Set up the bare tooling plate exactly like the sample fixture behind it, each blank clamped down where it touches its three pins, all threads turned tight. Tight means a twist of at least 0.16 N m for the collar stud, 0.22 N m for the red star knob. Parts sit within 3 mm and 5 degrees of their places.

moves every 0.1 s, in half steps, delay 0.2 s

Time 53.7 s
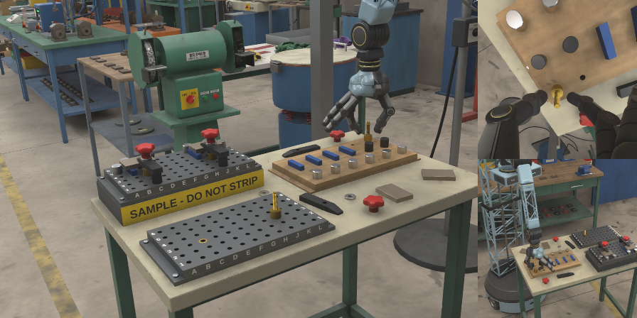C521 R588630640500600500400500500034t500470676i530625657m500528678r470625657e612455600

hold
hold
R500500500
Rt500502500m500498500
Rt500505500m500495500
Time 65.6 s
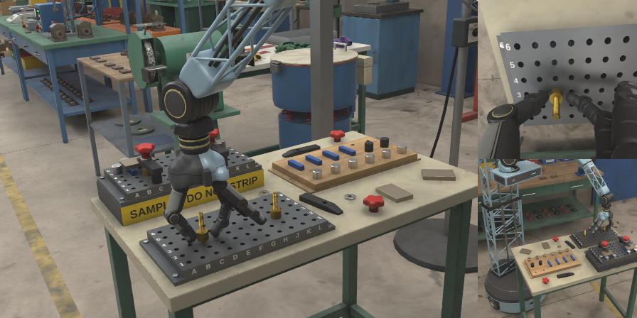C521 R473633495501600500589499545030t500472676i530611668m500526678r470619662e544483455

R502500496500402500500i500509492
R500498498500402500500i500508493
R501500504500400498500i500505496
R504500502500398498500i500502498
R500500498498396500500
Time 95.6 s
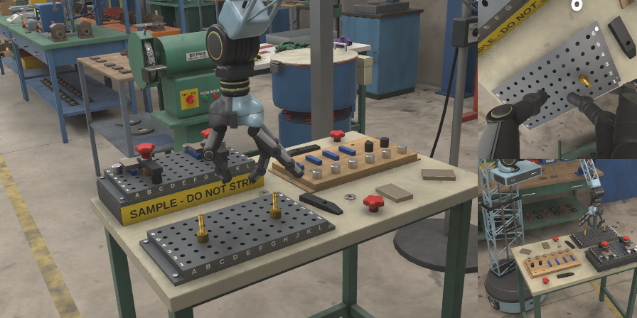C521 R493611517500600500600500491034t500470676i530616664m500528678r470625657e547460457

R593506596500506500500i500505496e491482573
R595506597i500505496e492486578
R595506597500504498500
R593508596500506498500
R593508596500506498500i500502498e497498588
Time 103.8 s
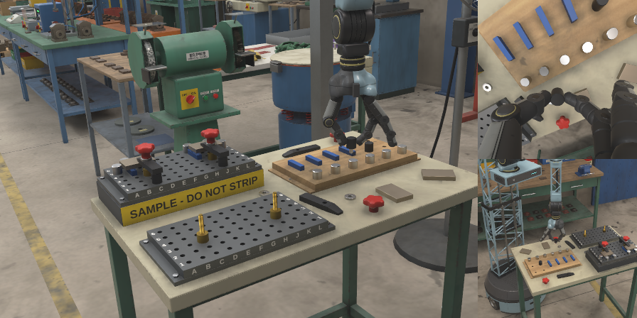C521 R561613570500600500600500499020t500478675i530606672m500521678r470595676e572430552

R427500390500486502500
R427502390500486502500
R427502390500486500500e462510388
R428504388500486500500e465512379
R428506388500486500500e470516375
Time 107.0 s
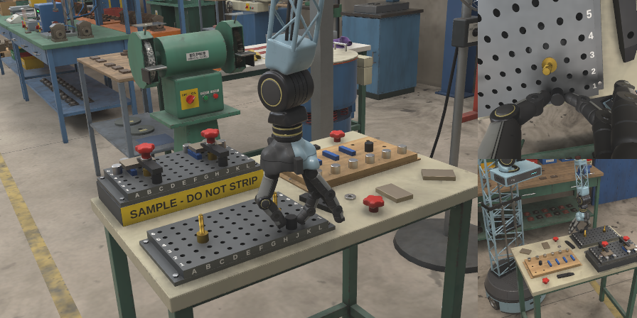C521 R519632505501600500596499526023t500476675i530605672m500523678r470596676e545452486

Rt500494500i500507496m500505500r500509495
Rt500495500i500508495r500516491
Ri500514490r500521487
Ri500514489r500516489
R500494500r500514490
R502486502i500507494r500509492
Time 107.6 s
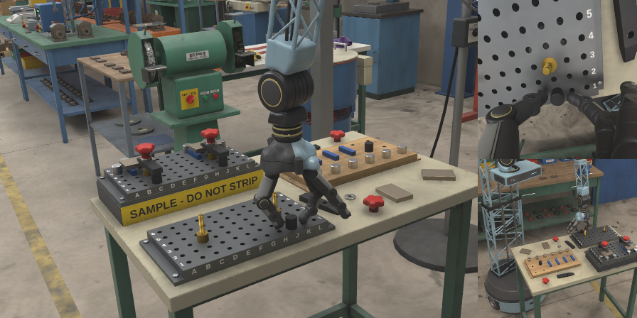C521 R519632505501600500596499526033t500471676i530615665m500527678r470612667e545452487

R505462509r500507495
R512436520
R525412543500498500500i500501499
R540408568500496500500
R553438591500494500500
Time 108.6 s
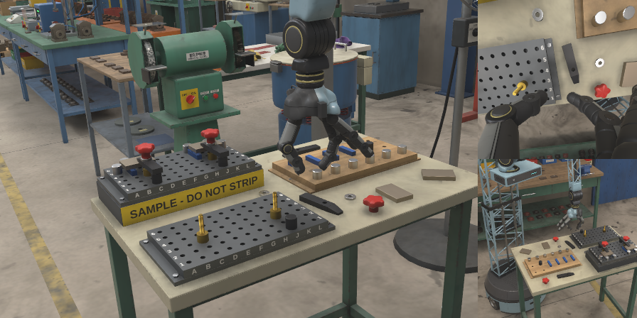C521 R534612532501600500595499532034t500470676i530625657m500528678r470624657e554431510

R568510616500494500500
R568510618500494500500
R572510618500492500500
R572512618500492500500
R570516618500492500500
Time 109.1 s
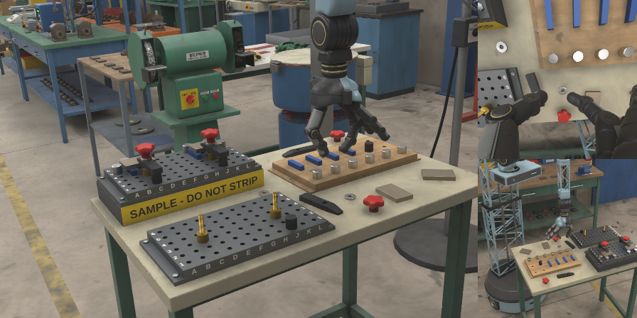C521 R552614563501600500592499539034t500470676i530625657m500528678r470624657e565431541

R570516618500494500500
R570516616500494500500
R570518616500492500500
R568522616500492500500
R566524611500494500500
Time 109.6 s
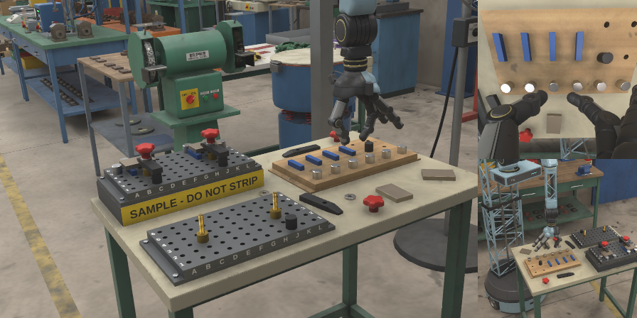C521 R570618593501600500589500545034t500470676i530625657m500528678r470624657e580436567

R555526592502494500500
R540524564
R522516535
R508508515
R501502506
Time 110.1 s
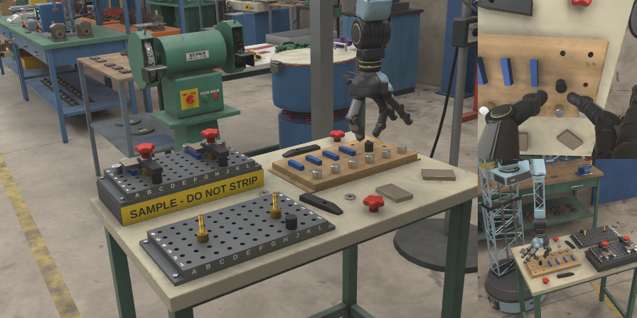C521 R583624615501600500587500550034t500470676i530625657m500528678r470624657e593444584

R500500502500500500500
R500500500
hold
hold
R500514500
R498532500
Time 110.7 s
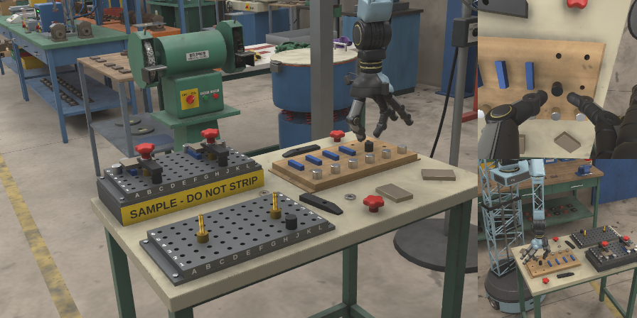C521 R584625618500600500587500550034t500470676i530625657m500528678r470624657e595446586

R500540500
R500534500
R500520500
hold
hold
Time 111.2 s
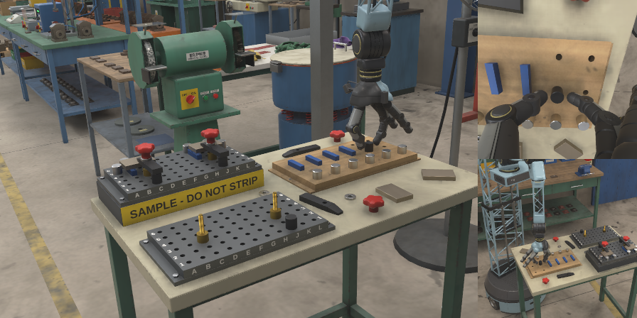C521 R584632618501600500587500550034t500470676i530625657m500528678r470624657e594452588

R500500498
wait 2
Rt500502500m500498500
Rt500504500m500495500
hold
Rt500504500m500495500
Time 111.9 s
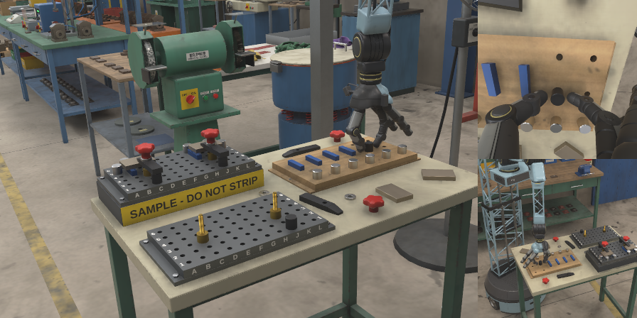C521 R584633618500600500587500550034t500470676i530625657m500528678r470624657e594453588

Rt500504500m500496500
Rt500501500m500498500
Rt500503499i500497502m500494498r500498502
Rt500506498i500493506m500489496r500493506
R500494500t500509497i500493506m500485494
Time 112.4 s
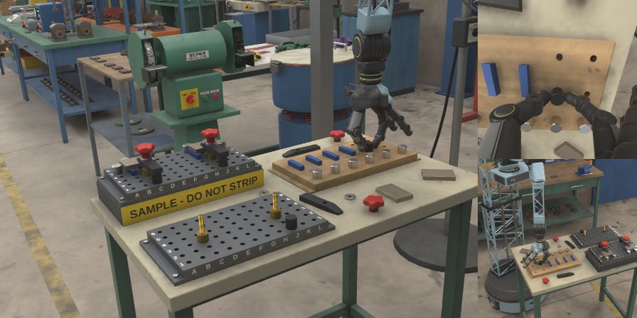C521 R584633618500600500587500550023t500475676i530625657m500522678r470624657e594453588

R500482500i500492506r500492506
R500468500t500510497i500492506m500486495r500492506
R500464500i500492506r500492506
R495464493i500492505r500492505
R481462475i500492505r500492505
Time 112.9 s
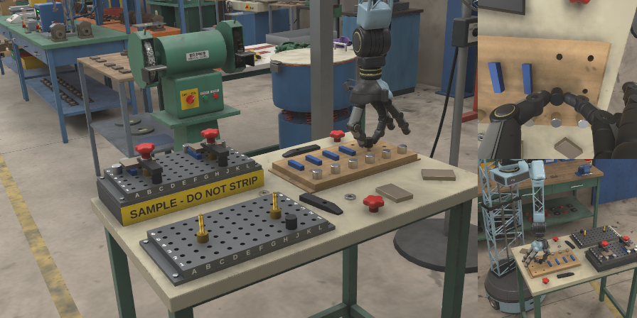C521 R584630618500600500587500550020t500476675i530615665m500520677r470615664e594450587

R462460453i500492505r500492505
R443460426i500492505r500492505
R427464408i500492504r500492505
R420470399
R420476397
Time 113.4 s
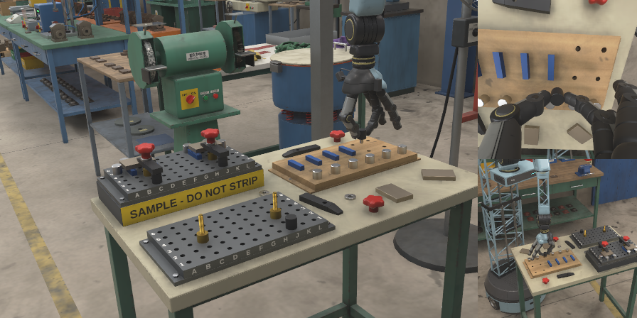C521 R575619606500600500587500550020t500477675i530602673m500520677r470602673e589440579

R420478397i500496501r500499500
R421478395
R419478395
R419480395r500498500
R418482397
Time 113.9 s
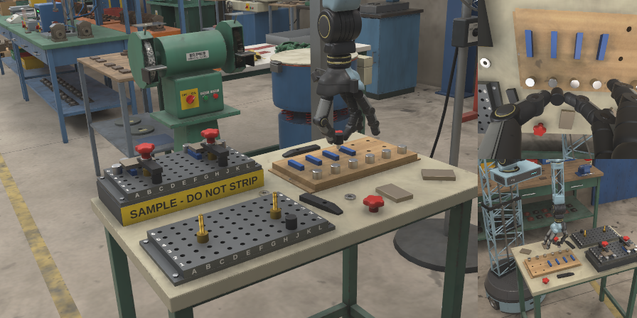C521 R554613579500600500587500550020t500477675i530594676m500520677r470598675e572433555

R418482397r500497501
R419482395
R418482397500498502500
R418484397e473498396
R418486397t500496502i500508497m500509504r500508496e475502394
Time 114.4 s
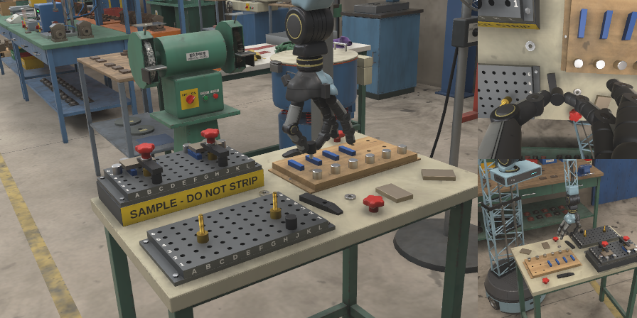C521 R533608552501600500587499550014t500479675i530594676m500516676r470595676e559430527

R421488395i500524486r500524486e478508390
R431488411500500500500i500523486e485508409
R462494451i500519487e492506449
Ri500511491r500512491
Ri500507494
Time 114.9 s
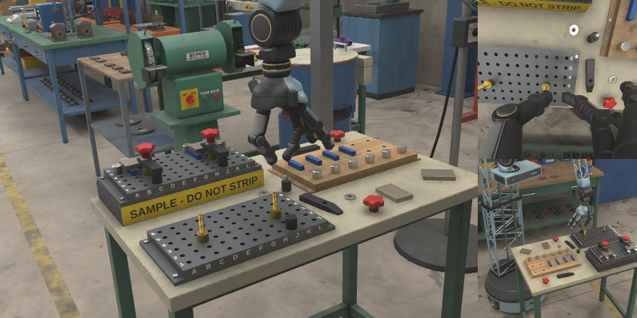C521 R514605527500600500586500550017t500479675i530615665m500519678r470616664e553431499

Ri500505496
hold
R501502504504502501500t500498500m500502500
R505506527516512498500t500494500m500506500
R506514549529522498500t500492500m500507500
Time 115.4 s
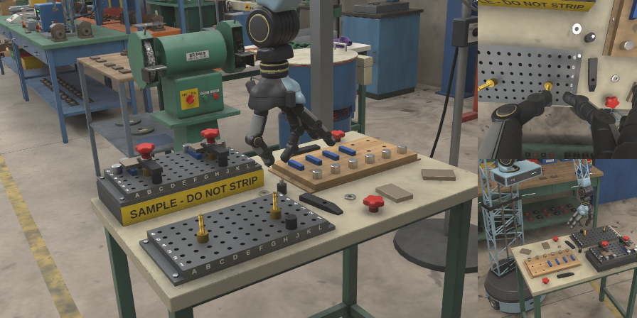C521 R514605527500600500586500550018t500478676i530625657m500520678r470624657e553431497

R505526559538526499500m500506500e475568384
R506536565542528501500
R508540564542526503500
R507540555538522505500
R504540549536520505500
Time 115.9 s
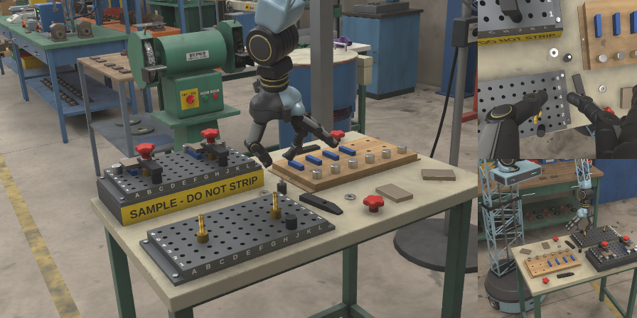C521 R515611541503596527595488530033t500470676i530625657m500527678r470625657e548443477

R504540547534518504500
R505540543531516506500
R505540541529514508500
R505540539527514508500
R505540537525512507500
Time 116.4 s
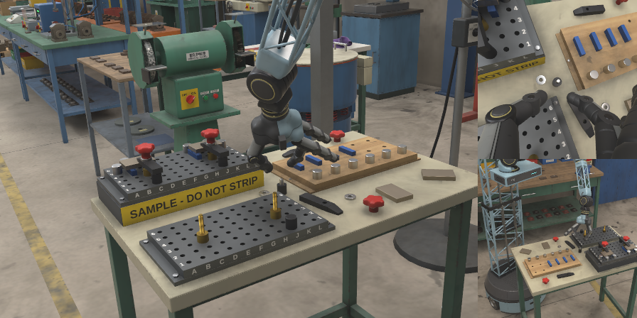C521 R516621554506586551599487510034t500470676i530625657m500527678r470625657e547473451

R504540531521510507500
R503530521516506504500
R503516510
R501506504
hold
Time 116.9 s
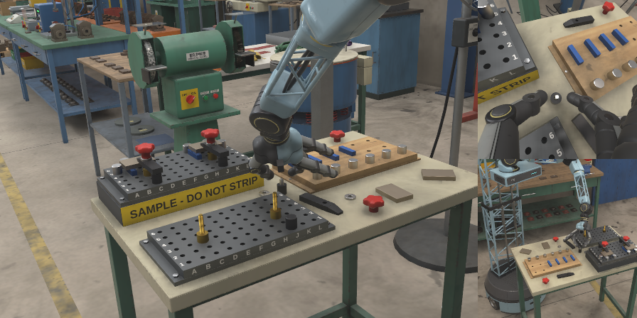C521 R517630562508576565600491499034t500470676i530625657m500527678r470625657e551502439

hold
hold
R502514500
R504530502
R504534502
R502526502
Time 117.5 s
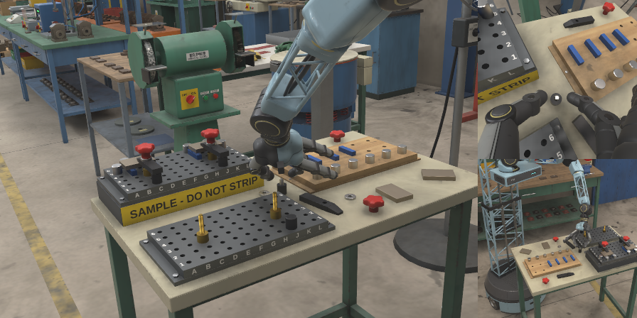C521 R517631562507575565600491499034t500470676i530625657m500527678r470625657e552505438

R500520500
R502518500
R500512500
hold
hold
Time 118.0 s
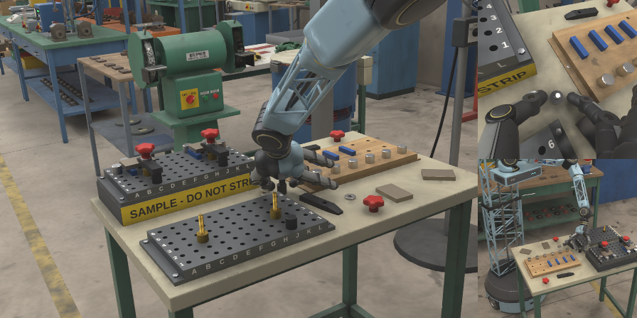C521 R518638563508575565600491499034t500470676i530625657m500527678r470625657e552511440

hold
Rt500503500m500496500
Rt500504500m500495500
Rt500504500m500495500
Rt500504500m500495500
Rt500504500
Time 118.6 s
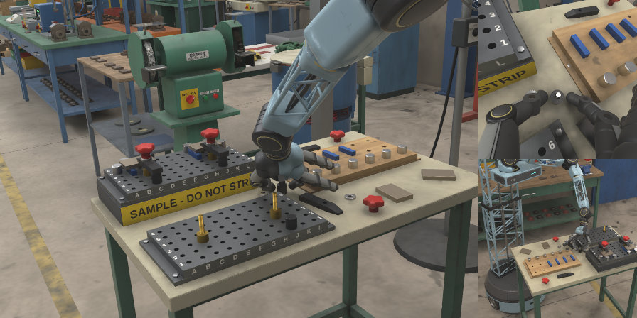C521 R518639563508575565600491499030t500472676i530625657m500525678r470625657e552511440

Rt500501500m500497499
Rt500505499i500496504m500490497r500496503
Rt500510497i500493506m500483494r500493506
Rt500513495i500493506m500480492r500493506
Ri500492506m500482493r500492506
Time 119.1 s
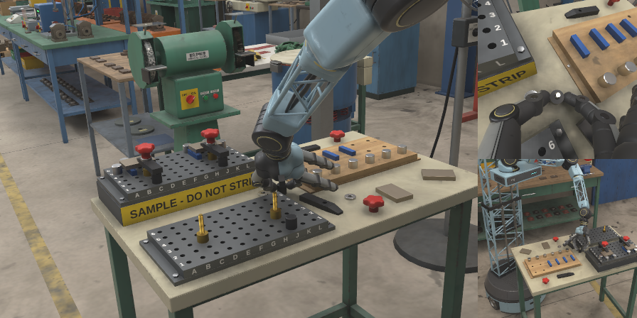C521 R518639563508575565600491499021t500475676i530624658m500520678r470623659e552511440

Rt500512496i500492506m500483494r500492506
Rt500511497i500492506m500484494r500492506
R500492500t500510497i500492505m500485494r500492505
R500480500i500492505m500485495r500492505
R500470500t500509497i500492505m500487495r500492505
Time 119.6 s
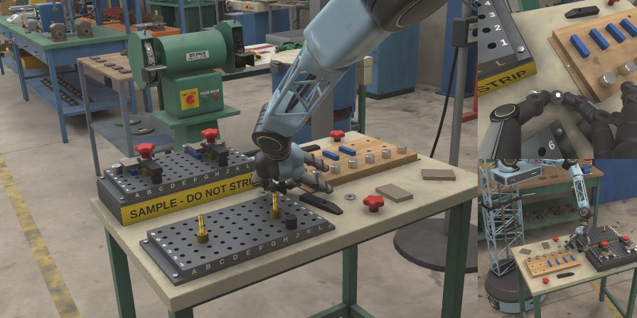C521 R518639563508575565600491499019t500476675i530612667m500519678r470611668e552511440

R502466500t500508497i500492505r500492505
R502466500i500492504m500488496r500493504
R500466500t500507498m500489496r500496502
R498468498497498492500
R497470492491490479500i500496502r500498500
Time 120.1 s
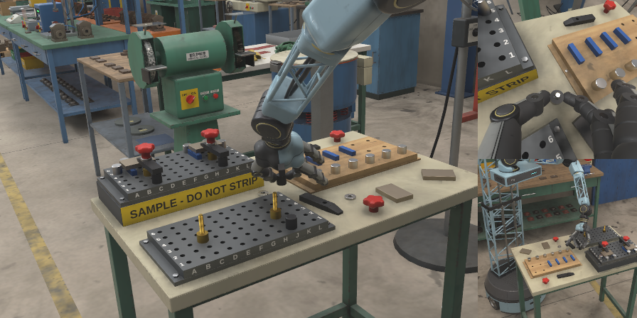C521 R518631562507576565600491499019t500476675i530600674m500519678r470600675e552505439

R496472483482482467500m500490497r500498501
R497476479475478459500i500497501r500497501
R495480477469474456500
R493484477467474456500t500506498m500491497r500497501
R493486477465474455500
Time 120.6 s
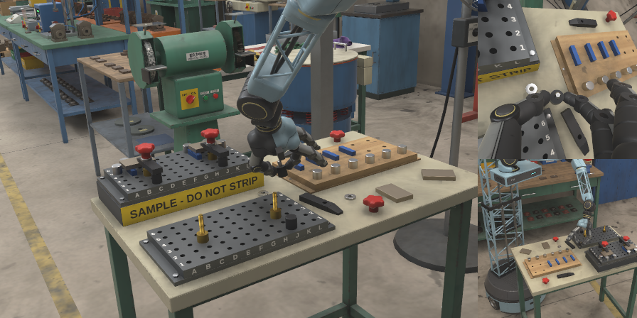C521 R517624559519580556593468515020t500476676i530594676m500519678r470597676e548493444

R495490475465472457500m500492497
R495492477463472459500t500505498i500501500r500501500
R495496475461472461500i500502499m500493497r500502499
R495498477458472462500i500502499r500502499
R495502477456474464500t500506498m500492497
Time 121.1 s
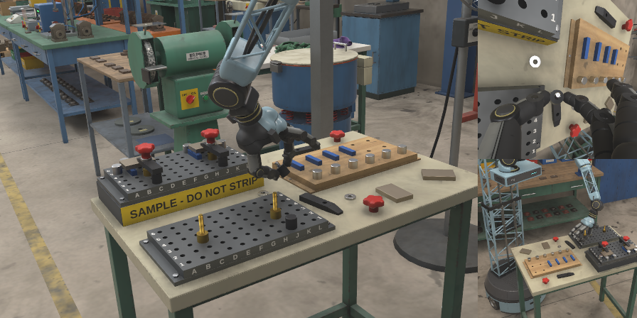C521 R516621552537584540571447546020t500476676i530595676m500519678r470595676e543482462

R495504477456474466500t500508497m500489496
R495508475454474468500t500510497i500499500m500486495r500499500
R495512475453474470500i500499501m500485495
R497516475451476472500t500510497i500499501r500499501
R497520475449476473500i500499501r500499501
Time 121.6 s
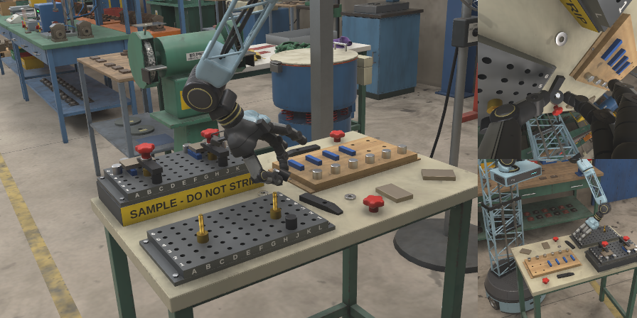C521 R515622545557580519535456583019t500476675i530596675m500519678r470596676e540483482

R497522477449476473500t500509497m500487495
R497524477452480478500m500488496
R498526482460486483500t500508497m500489496
R500522488473492489500t500507498m500490497
R503514492485496494500
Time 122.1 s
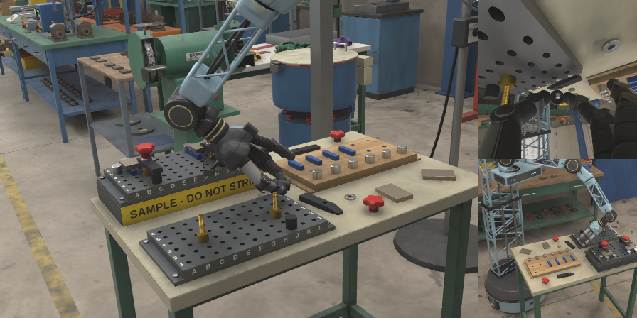C521 R514627538572569501508490599019t500476675i530595676m500519678r470595676e540498500

R501506496492498497500
Rt500506498m500491497
hold
Rt500505498m500492497
Rr500501499
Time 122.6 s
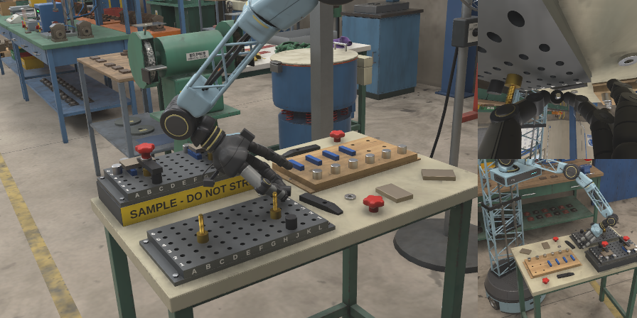C521 R514629537576565496505500600020t500476675i530595676m500519678r470595676e542508506

R502506500i500501499m500493497
R502516500m500492497r500502499
R502522500t500507498m500490497r500501500
R500520500t500509498m500487496
R498512500t500509497i500499500m500486495r500499501
Ri500499501
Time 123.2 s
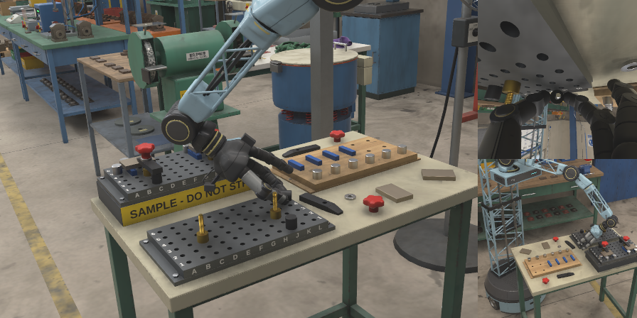C521 R514633537576565496505500600020t500476675i530596675m500519678r470597676e542511507

Rt500507498m500488496r500498500
Rt500506498m500490496r500499500
Rm500491497
Rt500505498
R502500502
Rt500503499m500495498
Rt500501500m500500501
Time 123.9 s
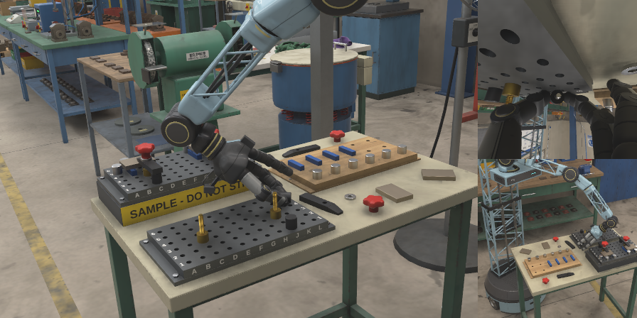C521 R514633537576565496505500600020t500477675i530595676m500520678r470595676e543513507

Rt500499500m500501500
hold
Rt500499500m500501499
Rt500498500
Rt500495500m500504499
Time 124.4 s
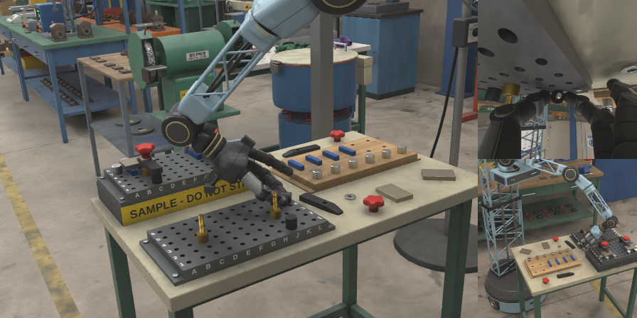C521 R514633537576565496505500600023t500476675i530595676m500522679r470595676e543512507

Rt500495500
Rt500495500m500502500
Rt500496500
hold
hold
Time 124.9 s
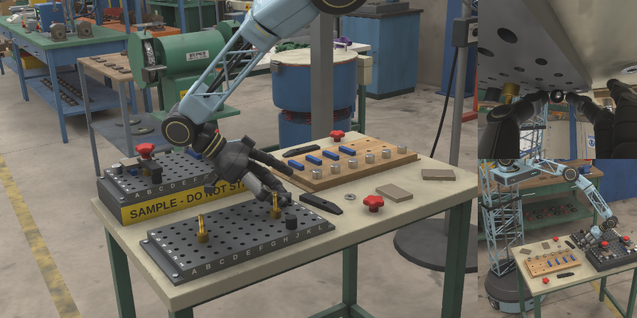C521 R514633537576565496505500600029t500472675i530595676m500525678r470595676e543512507

R500488500
R500474500
R500468500t500501501i500511494m500501500r500511494
R500470500500500502500i500517491m500503500r500519489
R502470498502500512500i500517490r500520488e488428470
R502464498505500525500i500516489r500519488e485388458
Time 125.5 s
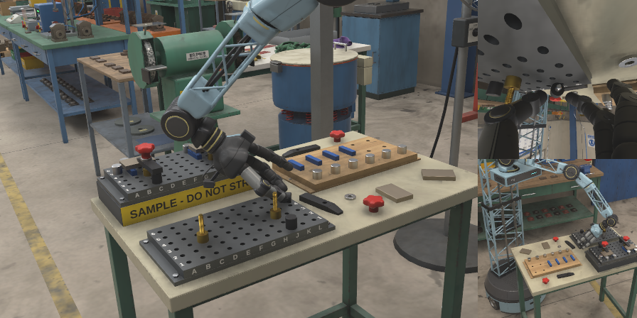C521 R514629537575566496505500600032t500469675i530596676m500525678r470596675e542507506

R504460499504500531500i500514490r500513491
R506462501506502533500i500511491r500509493
R508470501505502539500i500507494
R506472499507500543500
R508474497506500545500r500502498
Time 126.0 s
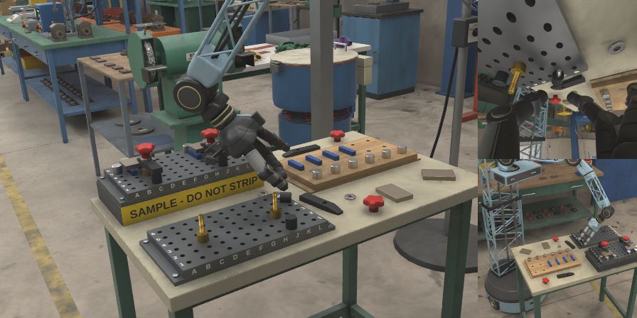C521 R515621537561579498506498600034t500471676i530621660m500528678r470623658e539481499

R508482499508502547500
R510492501508502547500
R510498499506502547500
R510498499505502541500r500503497
R508500501504502535500
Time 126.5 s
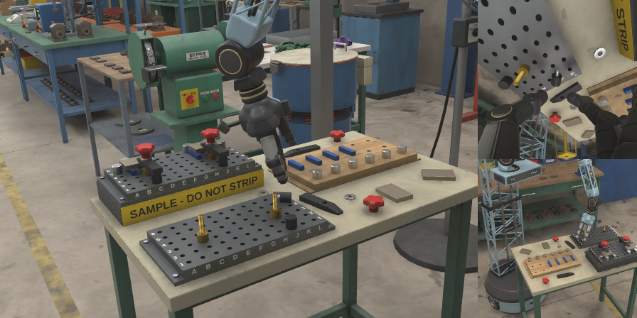C521 R516617537525597502508496600034t500471676i530624657m500528678r470623659e544451497

R506502501504502531500
R506502501504502531500
R508504501502502531500
R508504501502502531500
R508504501502500531500e545504625
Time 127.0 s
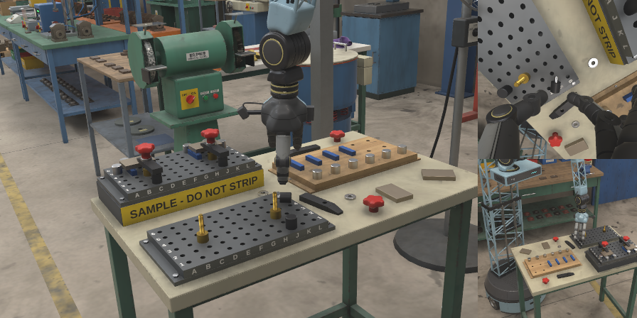C521 R517618536494600506510495599034t500471676i530624657m500528678r470622659e551439513

R506504499502500531500e544516616
R506506499502502533500e538528610
R504506501502502534500e533538605
R506510499500500534500
R508514499501500540500
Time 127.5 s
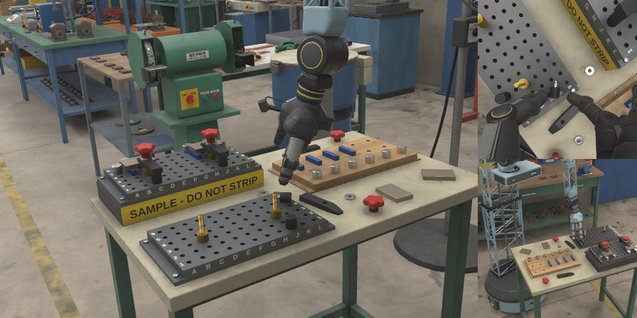C521 R519618536470595509512494599034t500471676i530624657m500528678r470622659e560440541

R510520499502500547500
R510522499502502551500e530614597
R508528499501502553500e511630560
R508538497503500553500e487638523
R509536495503500543500e481616504
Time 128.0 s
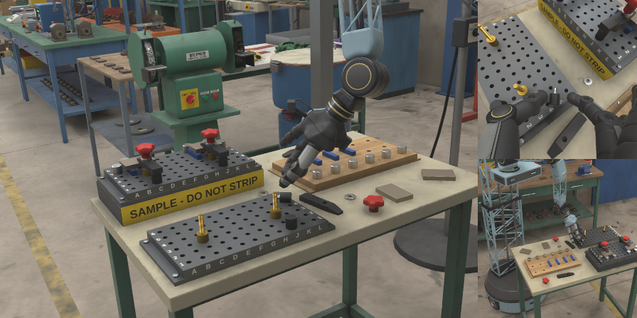C521 R520621536437577512515497599034t500471676i530624657m500528678r470622659e568458565

R506524497501500526500
hold
hold
R500502498500500502500
hold
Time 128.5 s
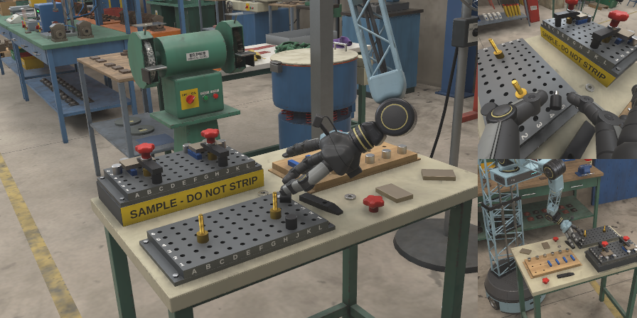C521 R521626536418555513515500599034t500471676i530624657m500528678r470622659e566480568

hold
R500514498
R499528496
R498530498
R498522500
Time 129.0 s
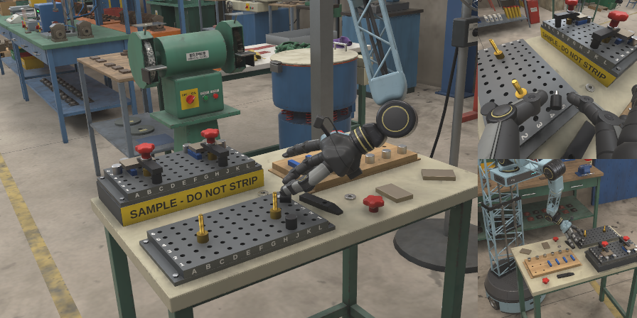C521 R521627536417554513515500599034t500471676i530624657m500528678r470622659e566482568

R502520500
R500518500
R500512500
hold
R502502500t500499500
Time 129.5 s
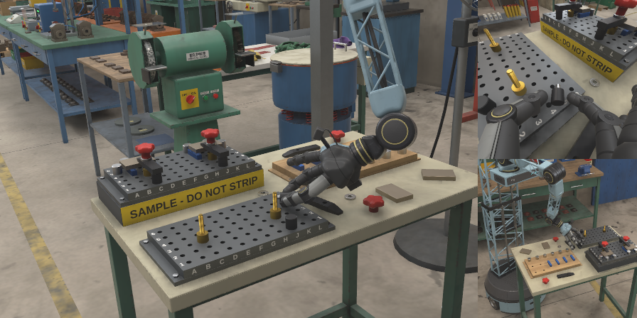C521 R520633535417554513515500599034t500471676i530624657m500528678r470622659e566489568

hold
hold
R502504500
hold
R502506500t500499500
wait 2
R502504498
R502502498
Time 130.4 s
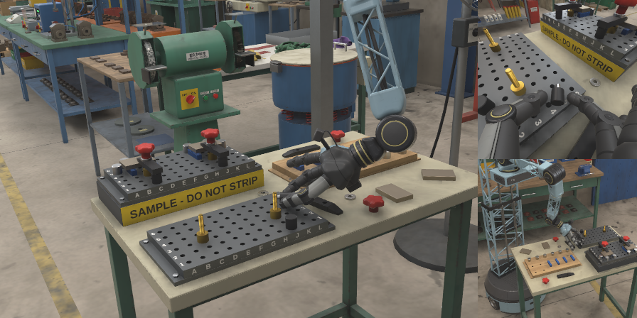C521 R520634535417554513516501599034t500470676i530624657m500528678r470622659e566489568

hold
Rt500499501
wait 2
Rt500502500m500497500r500502498
Rt500505500m500495500
hold
Rt500505500m500495500r500503497
Rt500501500m500499500
Rt500504498i500499501m500494498r500502498
